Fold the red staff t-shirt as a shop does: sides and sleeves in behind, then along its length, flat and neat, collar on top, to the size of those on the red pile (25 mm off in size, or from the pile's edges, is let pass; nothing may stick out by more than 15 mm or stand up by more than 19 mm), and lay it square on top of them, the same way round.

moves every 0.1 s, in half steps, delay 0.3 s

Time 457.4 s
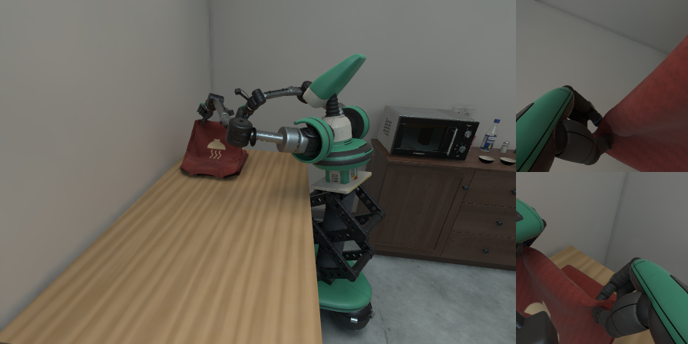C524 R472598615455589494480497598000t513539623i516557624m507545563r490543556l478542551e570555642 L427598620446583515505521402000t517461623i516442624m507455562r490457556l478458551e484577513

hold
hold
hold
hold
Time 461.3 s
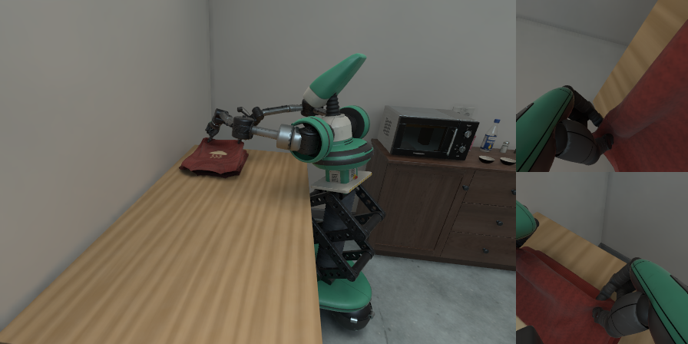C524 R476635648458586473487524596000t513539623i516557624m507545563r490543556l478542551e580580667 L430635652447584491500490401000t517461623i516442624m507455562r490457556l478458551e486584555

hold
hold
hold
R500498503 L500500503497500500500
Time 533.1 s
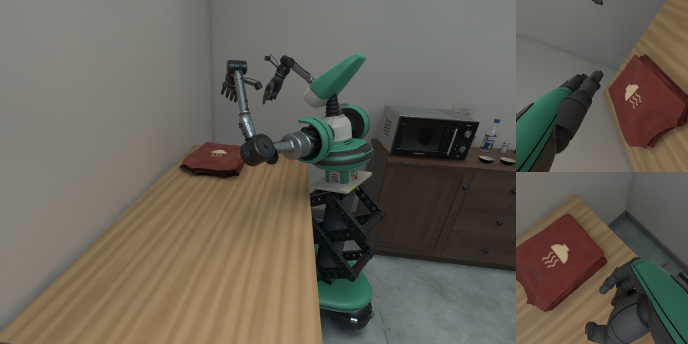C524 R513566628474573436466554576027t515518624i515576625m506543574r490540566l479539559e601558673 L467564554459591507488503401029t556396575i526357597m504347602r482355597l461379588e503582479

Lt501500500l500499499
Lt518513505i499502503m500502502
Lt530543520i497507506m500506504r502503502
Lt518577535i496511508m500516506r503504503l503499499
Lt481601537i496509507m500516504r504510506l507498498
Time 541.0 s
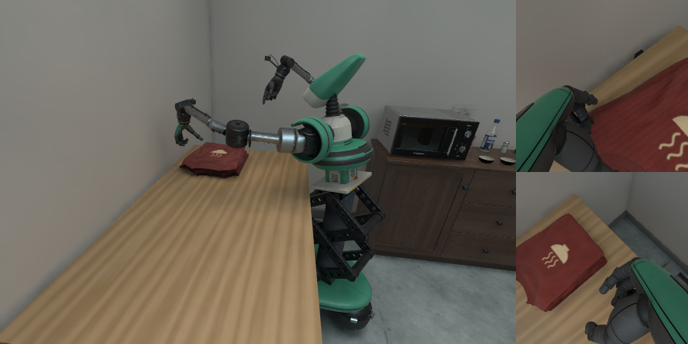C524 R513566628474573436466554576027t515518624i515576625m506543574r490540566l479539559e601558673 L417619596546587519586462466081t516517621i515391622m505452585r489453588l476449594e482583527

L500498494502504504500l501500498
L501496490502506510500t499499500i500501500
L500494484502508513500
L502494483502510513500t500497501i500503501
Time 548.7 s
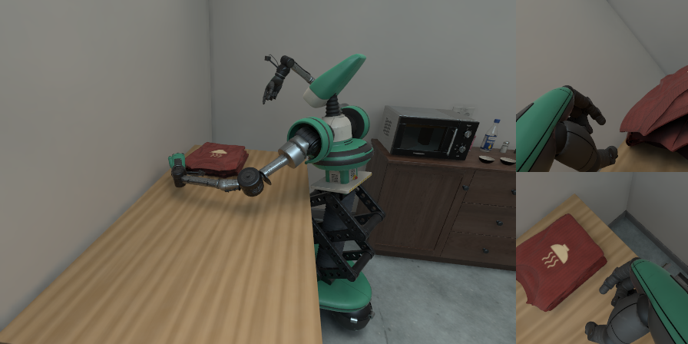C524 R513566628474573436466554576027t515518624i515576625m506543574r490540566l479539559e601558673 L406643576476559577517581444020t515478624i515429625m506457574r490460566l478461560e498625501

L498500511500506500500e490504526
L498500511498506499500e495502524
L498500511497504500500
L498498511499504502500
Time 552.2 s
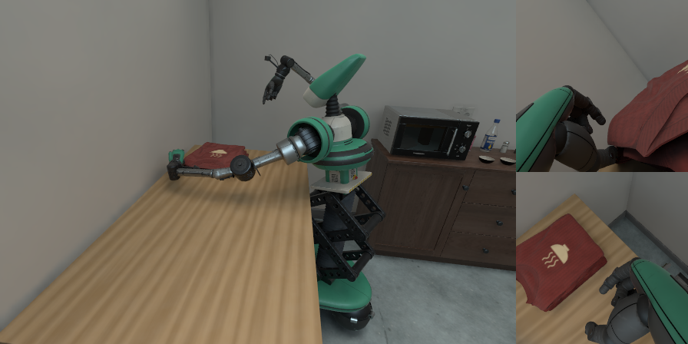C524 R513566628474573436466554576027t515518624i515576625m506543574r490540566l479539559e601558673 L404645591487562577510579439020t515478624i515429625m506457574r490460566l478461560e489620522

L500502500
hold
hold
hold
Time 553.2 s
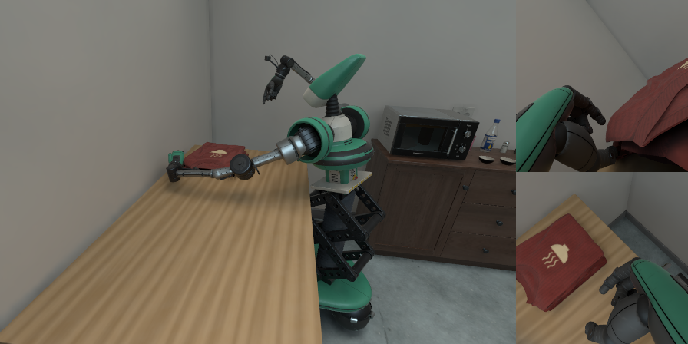C524 R513566628474573436466554576027t515518624i515576625m506543574r490540566l479539559e601558673 L404647590487561578509579439020t515478624i515429625m506457574r490460566l478461560e489620524

L501498508
L502496504
L503492503
L500488500
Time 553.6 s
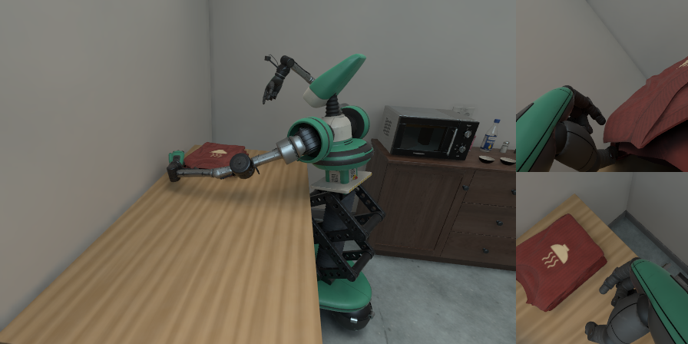C524 R513566628474573436466554576027t515518624i515576625m506543574r490540566l479539559e601558673 L404647592487562578510579439020t515478624i515429625m506457574r490460566l478461560e488619526

L501488498
L501486498
L503486497
L503486500
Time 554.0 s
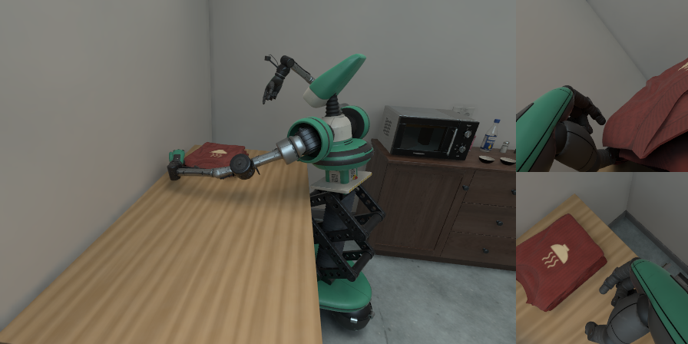C524 R513566628474573436466554576027t515518624i515576625m506543574r490540566l479539559e601558673 L404646593487562577510579439020t515478624i515429625m506457574r490460566l478461560e489619525

L503488500
L501488498
L501490498
hold
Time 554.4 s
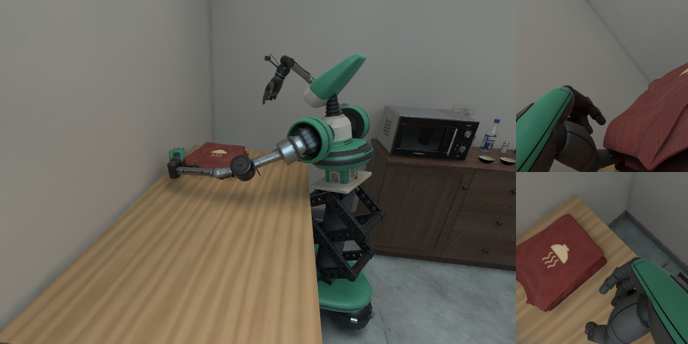C524 R513566628474573436466554576027t515518624i515576625m506543574r490540566l479539559e601558673 L404643593487562577510579439020t515478624i515429625m506457574r490460566l478461560e489620523

hold
hold
hold
L500498500
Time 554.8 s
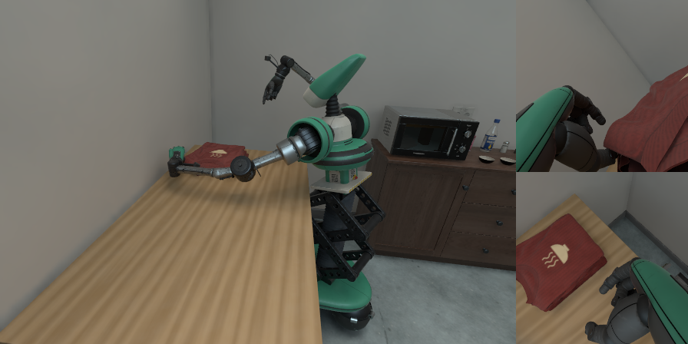C524 R513566628474573436466554576027t515518624i515576625m506543574r490540566l479539559e601558673 L405642593487562578510579439020t515478624i515429625m506457574r490460566l478461560e489620521

L498498496501500498500
L498496493
L500494494
L500492494
L501490496
L501490498
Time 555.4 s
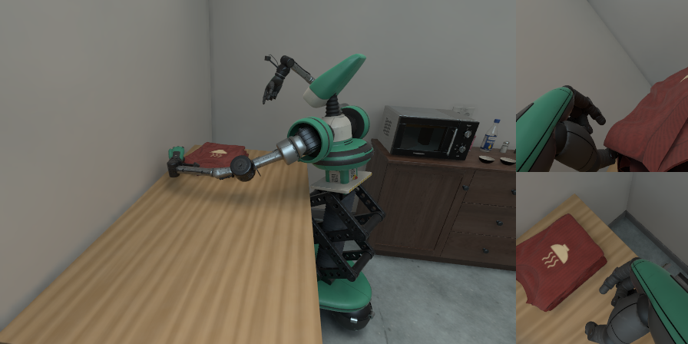C524 R513566628474573436466554576027t515518624i515576625m506543574r490540566l479539559e601558673 L404641592488561578510579439020t515478624i515429625m506457574r490460566l478461560e489620522

hold
hold
L501500498
hold
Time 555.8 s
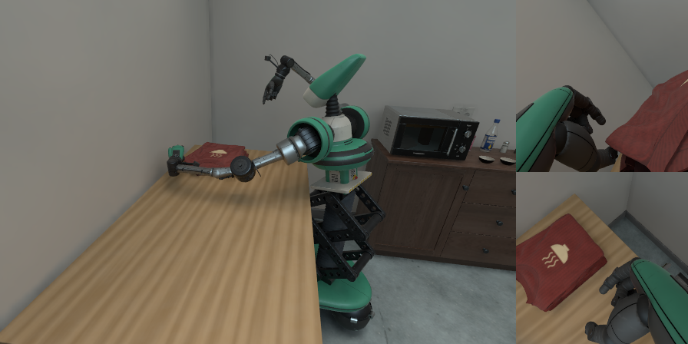C524 R513566628474573436466554576027t515518624i515576625m506543574r490540566l479539559e601558673 L404640591488561578510579439020t515478624i515429625m506457574r490460566l478461560e489620520

hold
L503500500498494506500
L506502502496488510500
L507502501494486513500
L509500502494486513500
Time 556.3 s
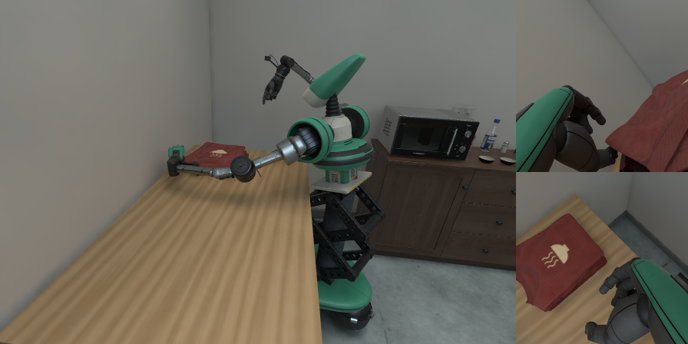C524 R513566628474573436466554576027t515518624i515576625m506543574r490540566l479539559e601558673 L404640591488561578510579439020t515478624i515429625m506457574r490460566l478461560e489620520

L510500501494486513500
L509502502497486513500
L507500501497484513500
L509502502494484513500
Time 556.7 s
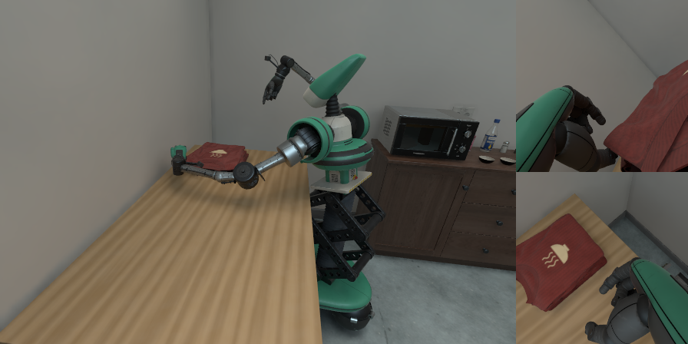C524 R513566628474573436466554576027t515518624i515576625m506543574r490540566l479539559e601558673 L405640591476563574509577437020t515478624i515429625m506457574r490460566l478461560e493624512

L509500502494486513500
L506502502494486513500
L504500501498490509500
hold
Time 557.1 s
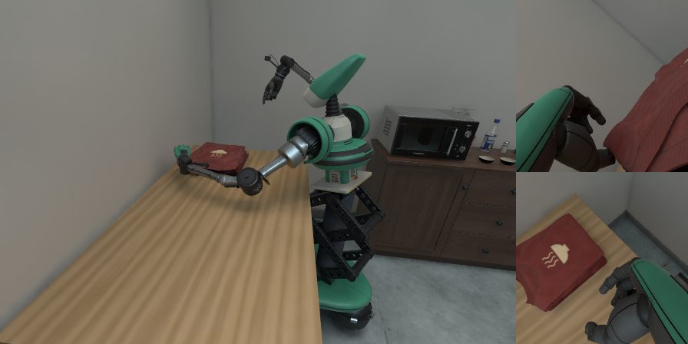C524 R513566628474573436466555576027t515518624i515576625m506543574r490540566l479539559e601558673 L406640591462563568509576435020t515478624i515429625m506457574r490460566l478461560e498627505

L502500501
hold
hold
hold
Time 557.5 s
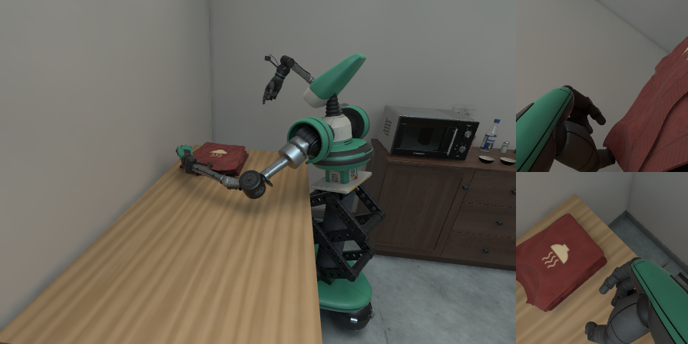C524 R513566628474573436466554576027t515518624i515576625m506543574r490540566l479539559e601558673 L407640591454562564509575434020t515478624i515429625m506457574r490460566l478461560e500629502

L498500499498502499500
L496504499500508494500
L493506499498514490500
L490508499499516489500
L489506498499514489500
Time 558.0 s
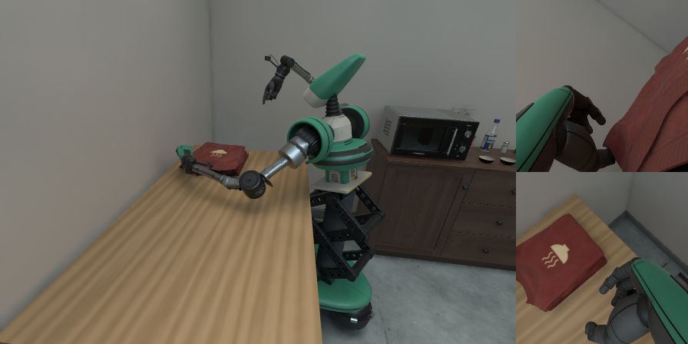C524 R513566628474573436466554576027t515518624i515576625m506543574r490540566l479539559e601558673 L407641592454562564509574434020t515478624i515429625m506457574r490460566l478461560e500629502

L491508498501514490500
L494508498501512490500
L496510499499512492500
L496510499499512492500
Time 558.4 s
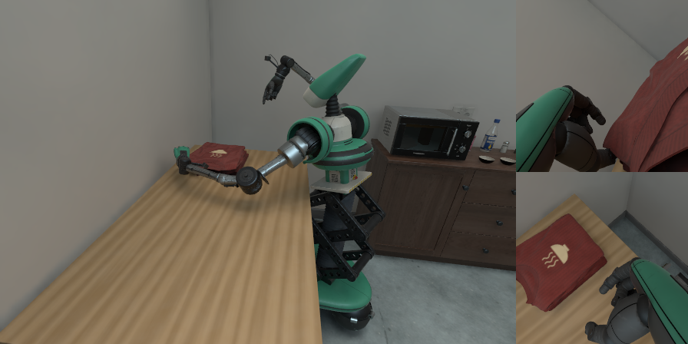C524 R513566628474573436466554576027t515518624i515576625m506543574r490540566l479539559e601558673 L405642592465565567507574433020t515478624i515429625m506457574r490460566l478461560e496626508

L496510499499514489500
L497510497499512492500
L501506498
L504504498
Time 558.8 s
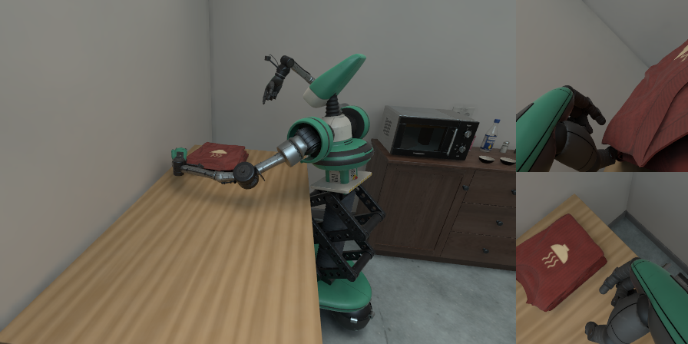C524 R513566628474573436466554577027t515518624i515576625m506543574r490540566l479539559e601558673 L404645591476567570506573432020t515478624i515429625m506457574r490460566l478461560e492624515

L504500498
hold
hold
hold
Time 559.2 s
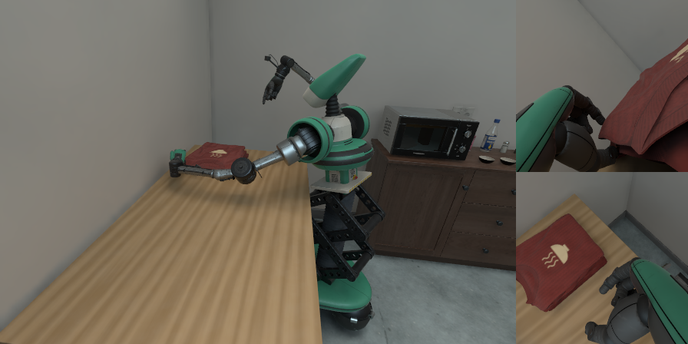C524 R513566628474573436466554576027t515518624i515576625m506543574r490540566l479539559e601558673 L405647591483568571506573432020t515478624i515429625m506457574r490460566l478461560e490622519

L503498500498500499500
L503492500497502497500
L504488498497504497500
L504486498497506497500
L506488500497506500500
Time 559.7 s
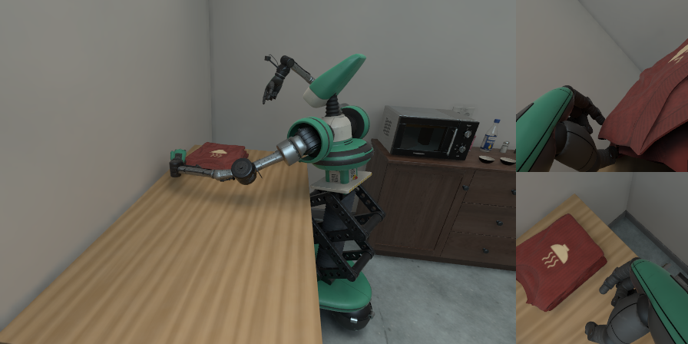C524 R513566628474573436466554576027t515518624i515576625m506543574r490540566l479539559e601558673 L405646591483568571506573432020t515478624i515429625m506457574r490460566l478461560e491622518

L506490500497506500500
L506492500
L506490500
L506492500
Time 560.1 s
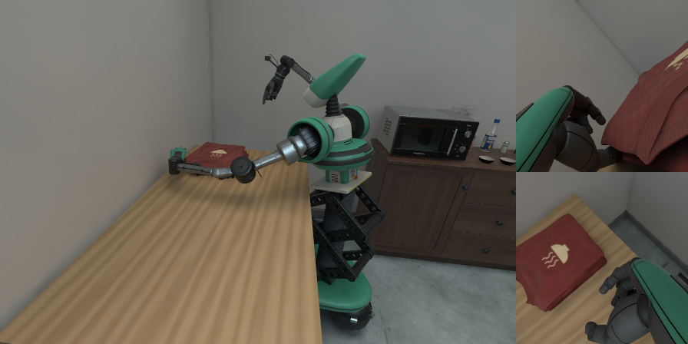C524 R513566628474573436466554576027t515518624i515576625m506543574r490540566l479539559e601558673 L406644591486570570504571430020t515478624i515429625m506457574r490460566l478461560e490620518

hold
hold
L500502497t500499500i500501500
L500504494t500497500i500502500
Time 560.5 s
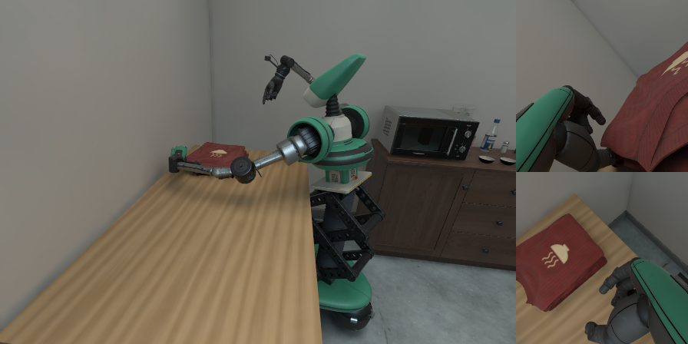C524 R513566628474573436466554576027t515518624i515576625m506543574r490540566l479539559e601558673 L407643591487570570503571429020t515478624i515429625m506457574r490460566l478461560e490620517

L500504494t501493499i501507499m500500499r500500499l501500498
L500502494t500495500i500504500m500500501r499500500l501500500
L501502496t500496500i500504500r500499500
L502502494t499497500i499503500m500500501r500500501
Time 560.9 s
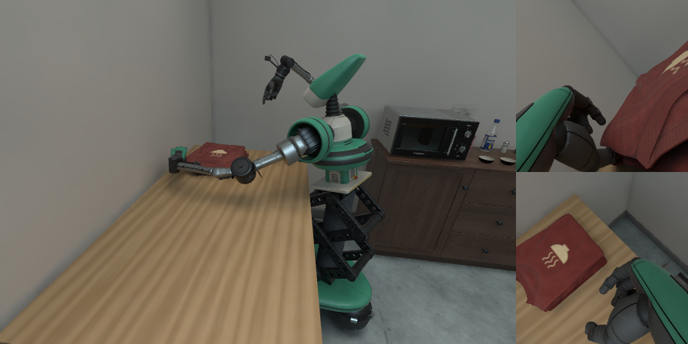C524 R513566628474573436466554576027t515518624i515576625m506543574r490540566l479539559e601558673 L407643590487570570504571429018t515476624i515430625m506457574r490460566l478461560e490620517

L501502496t500496500i500504500
L500502494t500496500i500504500
Lt500496500i500504500
Lt499500500i500501500
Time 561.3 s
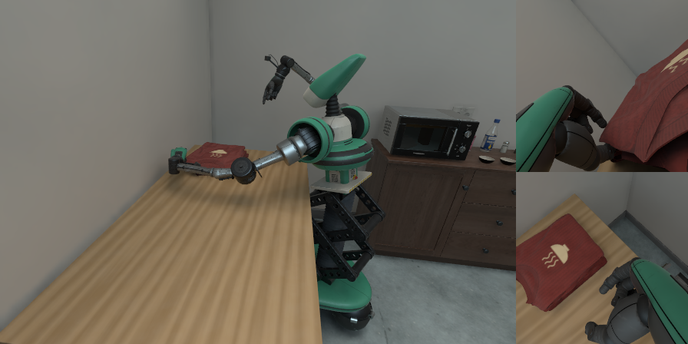C524 R513566628474573436466554576027t515518624i515576625m506543574r490540566l479539559e601558673 L407644589487570570504571429010t515471624i515435625m506457575r490460566l479461560e490620517

Lt500495498i501506498m500500499r500500498l500500499
Lt501489497i502511497m500500497r500500497l500500497
Lt502486496i502513496l501500497
Lm500500497r500500497
Li501508497m500500497r500500497l501499497
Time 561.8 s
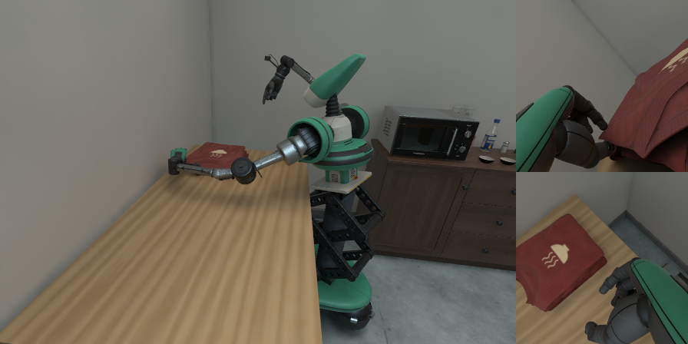C524 R513566628474573436466554576027t515518624i515576625m506543574r490540566l479539559e601558673 L407644589487570570503571429004t515467624i516439625m506457574r490460566l479461560e490620517

Lt501491497m500500497
Li501509497m500500497r500500497
Lm500500497r500500497l500500498
Lm500500497l500500498
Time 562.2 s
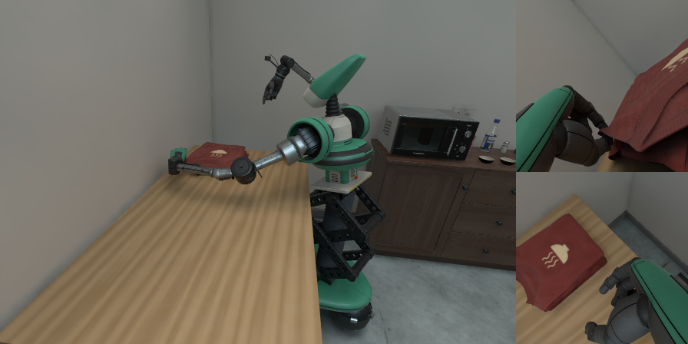C524 R513566628474573436466554576027t515518624i515576625m506543574r490540566l479539559e601558673 L407644589487570570503571429000t515461623i516445624m506457571r490460563l479461556e490620517

Lm500500497r500499497l500500498
Lt501490497m500500497l500499498
Lm500500497
L501498498m500499498r500499499
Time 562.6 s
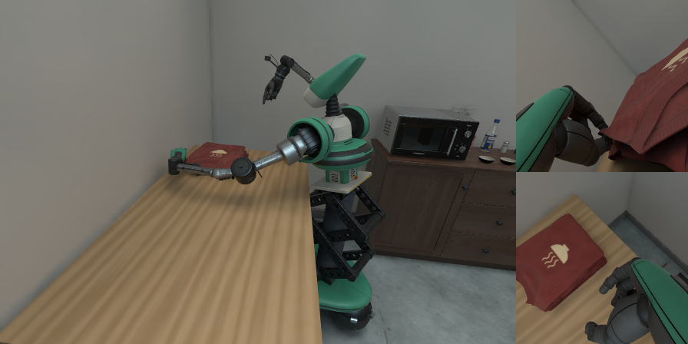C524 R513566628474573436466554576027t515518624i515576625m506543574r490540566l479539559e601558673 L407644589487570570503571429000t515461623i516445624m507456567r490460559l479460554e490620517

L503494500499500502500i502510497l500499499
L506488500i502510496m500499499r499499499
L509484502497500500500i502511496r499499499
L509484502496500502500t501489496r499499499
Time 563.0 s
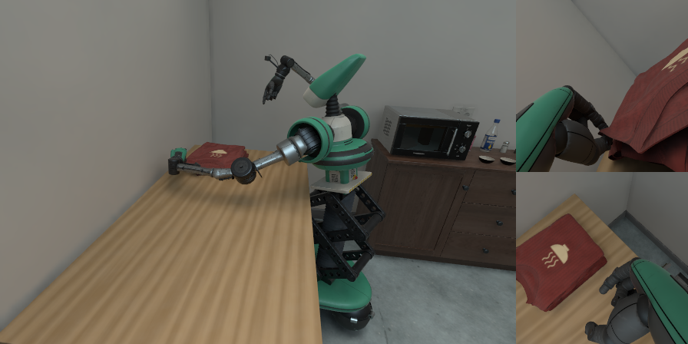C524 R513566628474573436466554576027t515518624i515576625m506543574r490540566l479539559e601558673 L407644589487570570503571429000t515461623i516444624m507456564r490459557l479459552e490620516

L507482501r500499499
L507482501497500503500
L509482502
L509482502496500502500r500499500
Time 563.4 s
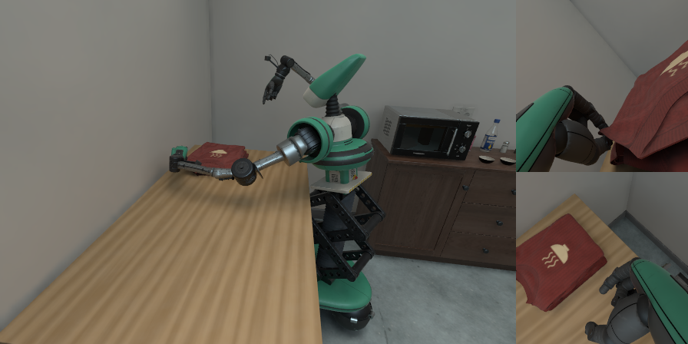C524 R513566628474573436466554576027t515518624i515576625m506543574r490540566l479539559e601558673 L408642589486572568503569428000t515461623i517445624m507455563r490458556l478458551e491620514

L509482502
L506484502
L506488502499500502500
L504490501
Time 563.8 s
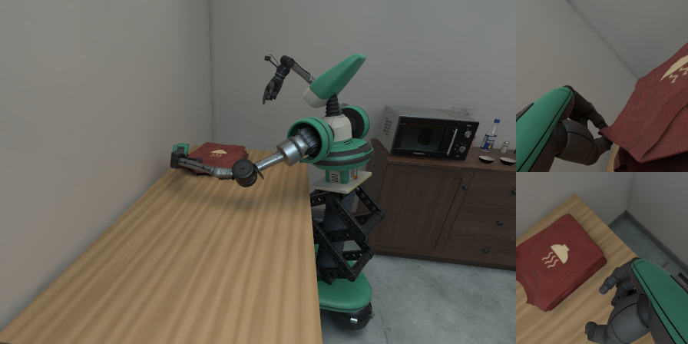C524 R513566628474573436466554576027t515518624i515576625m506543574r490540566l479539559e601558673 L410638589485573567502568427000t515461623i517445624m507455563r490457556l478458551e491620510

hold
hold
hold
hold
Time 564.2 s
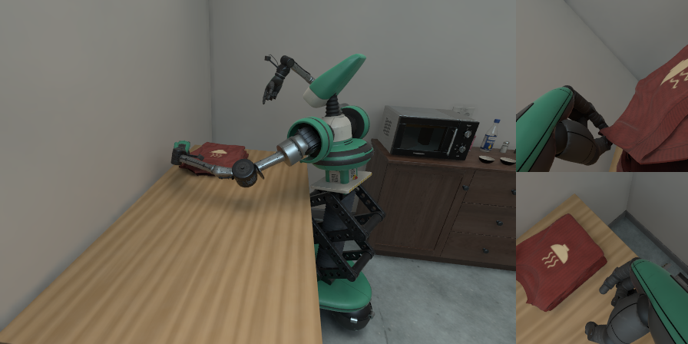C524 R513566628474573436466554576027t515518624i515576625m506543574r490540566l479539559e601558673 L411635590484574566501567426000t515461623i517445624m507455563r490457556l478458551e492619509

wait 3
L502492501497500500500
L503484503493500502500e496484489
L507478504492502503500
L509476502492502503500
L509472505490502505500
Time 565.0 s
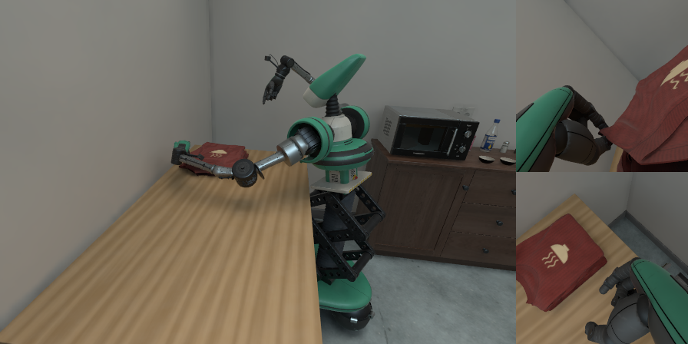C524 R513566628474573436466554576027t515518624i515576625m506543574r490540566l479539559e601558673 L411635590485574566501567425000t515461623i517445624m507455563r490457556l478458551e492619508

L509472505489502504500
L512472508489502504500
L513470506488502505500
L516470506488502505500
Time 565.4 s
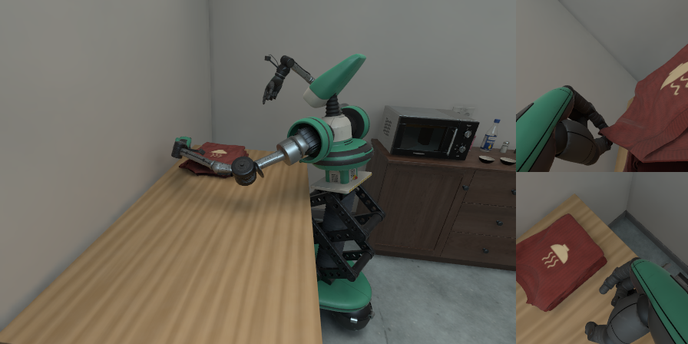C524 R513566628474573436466554576027t515518624i515576625m506543574r490540566l479539559e601558673 L412630590483577561499562421000t515461623i517445624m507455563r490457556l478458551e491615506

L518468507488502505500
L519470509486504507500
L523468510486504507500
L526470510488506508500
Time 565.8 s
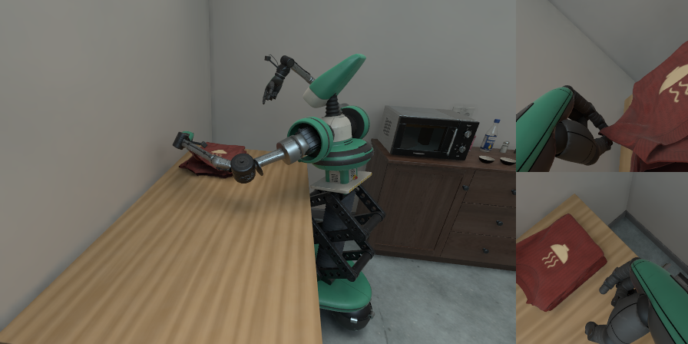C524 R513566628474573436466554576027t515518624i515576625m506543574r490540566l479539559e601558673 L414625592481582555496555417000t515461623i517445624m507455563r490457556l478458551e490612505

L529470509488506508500
L530472511488506508500
L532474512489504506500
L532478512489504506500
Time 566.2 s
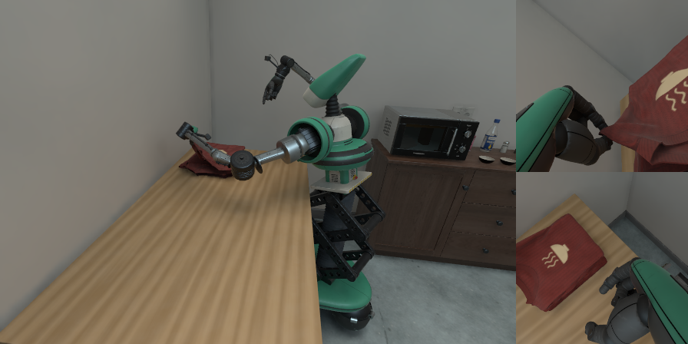C524 R513566628474573436466554576027t515518624i515576625m506543574r490540566l479539559e601558673 L419618594479585548491547412000t515461623i517445624m507455563r490457556l478458551e489608503

L532480509489506506500
L533484511489506506500
L532486512489504506500
L532486512489502506500e500484494
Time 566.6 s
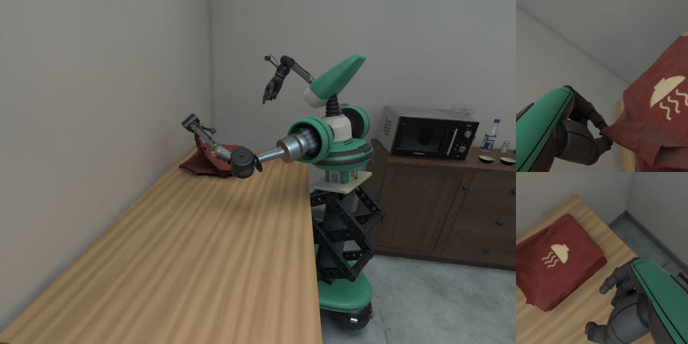C524 R513566628474573436466554576027t515518624i515576625m506543574r490540566l479539559e601558673 L425613596476588541486539409000t515461623i517445624m507455563r490457556l478458551e489605502

L530488511489502506500
L530490511492502506500
L530494511493504505500
L529492509493504505500
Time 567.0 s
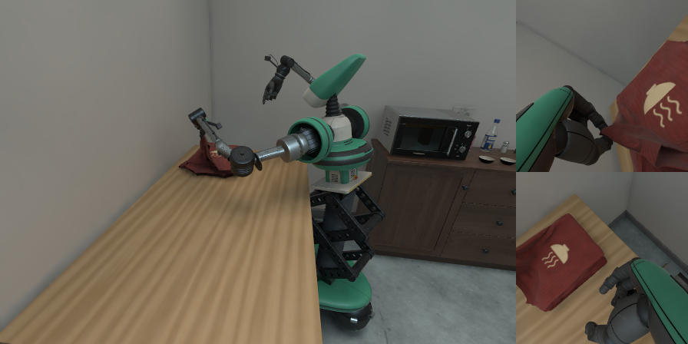C524 R513566628474573436466554576027t515518624i515576625m506543574r490540566l479539559e601558673 L431611598473590535481531407000t515461623i517445624m507455563r490457556l478458551e489603501

L526494510493502505500
L525496508493502505500
L520498507495502503500
L513498503
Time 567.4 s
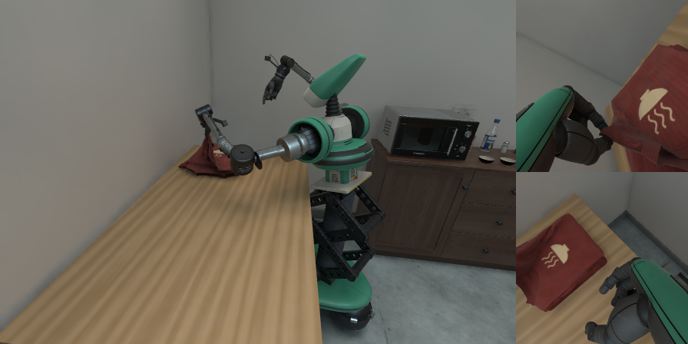C524 R513566628474573436466554576027t515518624i515576625m506543574r490540566l479539559e601558673 L437609600470590531478525406000t516461623i517445624m507455563r490457556l478458551e489601501

hold
hold
hold
hold
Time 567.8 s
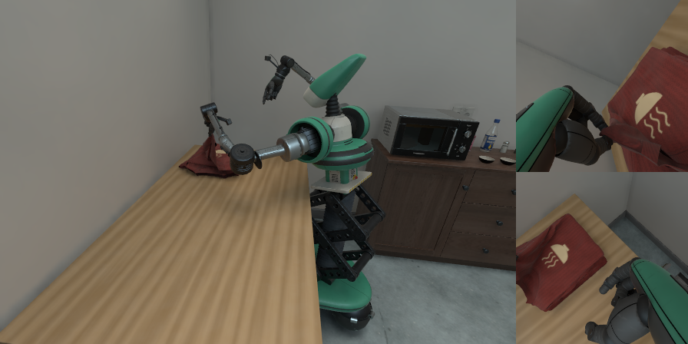C524 R513566628474573436466554576027t515518624i515576625m506543574r490540566l479539559e601558673 L441608602468591528477521405000t516461623i517445624m507455563r490457556l478458551e489601501

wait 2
L509500502496500502500
L518500507495500503500
L523500510493500505500
L526502510493500505500
L529504509492502506500
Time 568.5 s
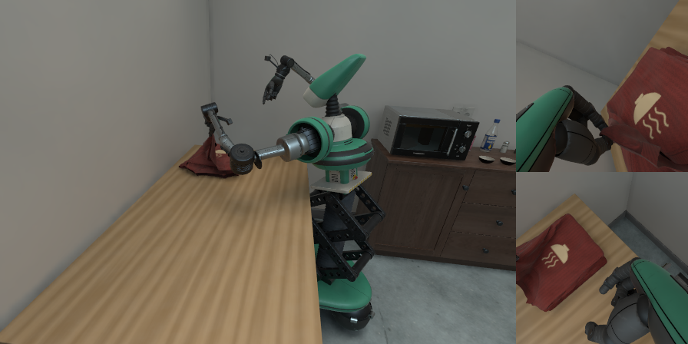C524 R513566628474573436466554576027t515518624i515576625m506543574r490540566l479539559e601558673 L442609602468591526477519405000t516461623i517445624m507455563r490457556l478458551e489601501

L530506511489502506500
L532508512489502506500
L533508513489502506500
L533510511489502506500
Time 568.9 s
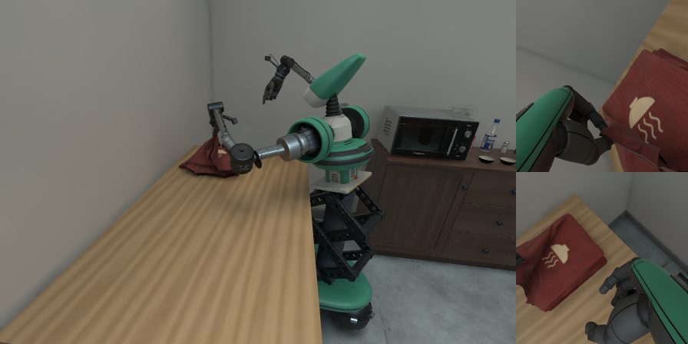C524 R513566628474573436466554576027t515518624i515576625m506543574r490540566l479539559e601558673 L447609604464591522475513404000t516461623i517445624m507455563r490457556l478458551e488600502

L533512511489502506500
L532514512488502508500
L533514513488502508500
L532518512489502509500
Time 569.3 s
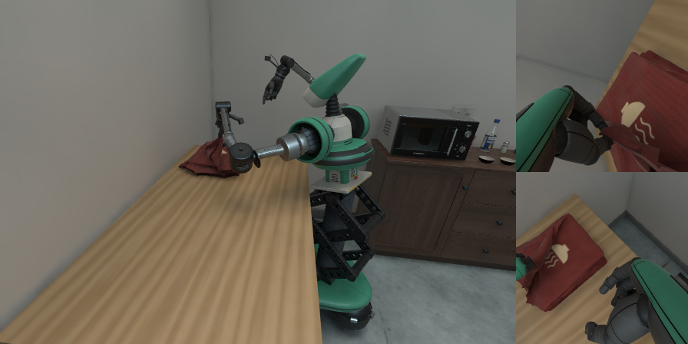C524 R513566628474573436466554576027t515518624i515576625m506543574r490540566l479539559e601558673 L453611606460591515474505404000t516461623i517445624m507455563r490457556l478458551e487600504

L532522512489502509500
L530526511489502506500
L530528511489500506500
L526530510489500506500
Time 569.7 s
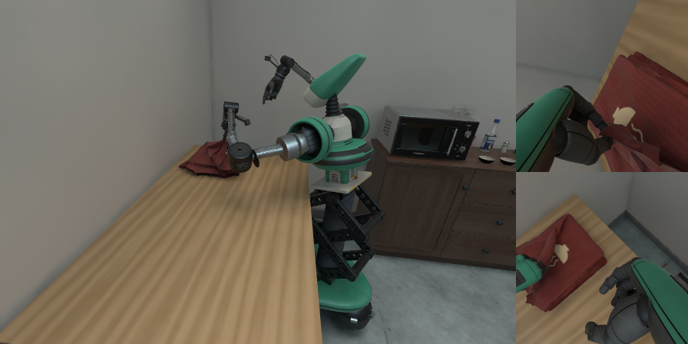C524 R513566628474573436466554576027t515518624i515576625m506543574r490540566l479539559e601558673 L460615609455589509472495404000t516461623i517445624m507455563r490457556l478458551e487601506

L526530510489502506500
L522530508490502505500
L522528508492500506500
L519528506492500506500
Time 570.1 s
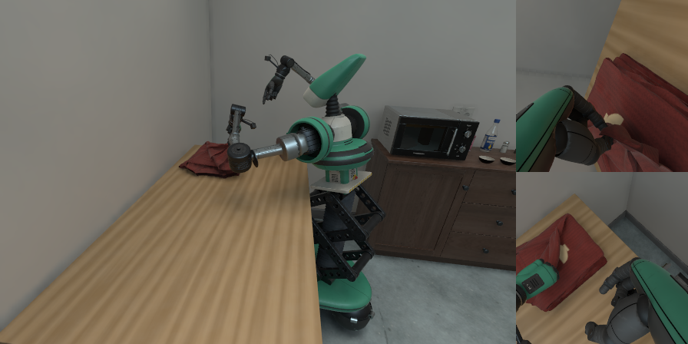C524 R513566628474573436466554576027t515518624i515576625m506543574r490540566l479539559e601558673 L465621611451587502472487405000t516461623i517445624m507455563r490457556l478458551e486603509

L516526506493500505500
L514524505492500503500
L513524503493502502500
L510520504495502503500
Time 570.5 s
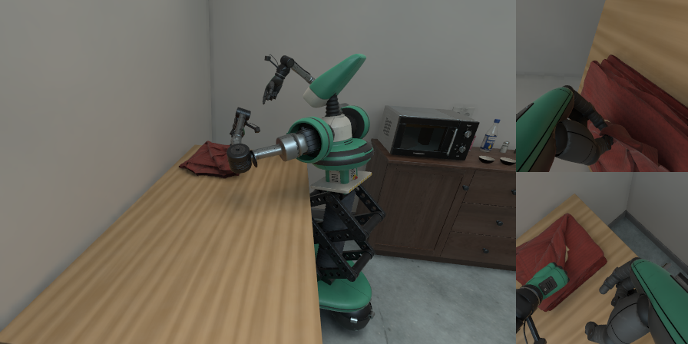C524 R513566628474573436466554576027t515518624i515576625m506543574r490540566l479539559e601558673 L469626612448585497472480406000t516461623i517445624m507455563r490457556l478458551e486604512

L507518504495500503500
L506510502
Le498494499
hold
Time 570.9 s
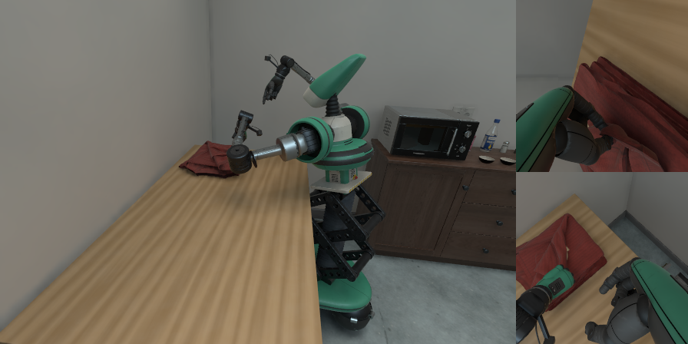C524 R513566628474573436466554576027t515518624i515576625m506543574r490540566l479539559e601558673 L472631613446584493472475407000t516461623i517445624m507455563r490457556l478458551e485606514

L498498499
hold
hold
hold
